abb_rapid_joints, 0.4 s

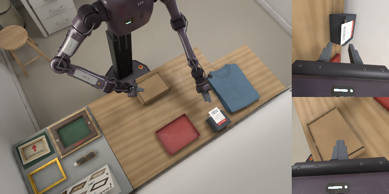R joints 13 56 -54 105 -31 -2 -140, 381 -92 138, 22 71 -67, 90 -41 -13, 0. L joints 14 20 -22 63 1 -12 -64, 674 265 111, 87 -4 -50, 49 -5 87, 41. Torso joints 880. Base. Camera 853 -415 1479, -29 22 -93, 53 85 4
T_ROB_R: MoveAbsJ [12.6,56.4,-54.3,105.3,-30.7,-1.8,-139.9], vmax, fine, tool0;
T_ROB_R: g_MoveTo 0.0;
T_ROB_L: MoveAbsJ [14.5,19.9,-22.0,62.6,0.9,-12.4,-63.7], vmax, fine, tool0;
T_ROB_L: g_MoveTo 41.0;
Set_torso [880.0];
Set_base [0.0,0.0,0.0];

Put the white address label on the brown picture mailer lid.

T_ROB_L: MoveAbsJ [16.3,17.1,-21.9,59.2,3.9,-13.2,-63.5], vmax, fine, tool0;
Set_base [0.0,0.1,0.0];
